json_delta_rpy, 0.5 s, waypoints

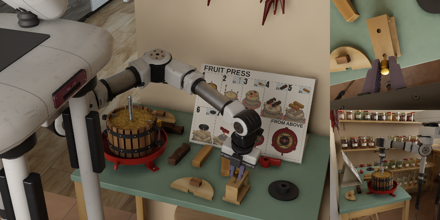R 450 -478 107, 16 13 -98, -12 -98 -15, 15. Base. Camera -825 -750 1113, 80 32 -51, 36 -93 -3

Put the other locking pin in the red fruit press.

{"arm": {"position": {"x": -6.5, "y": -5.4, "z": 42.5}, "grip": 0.00}, "base": {"forward": -0.1, "left": -0.1, "turn_left": 0.0}}
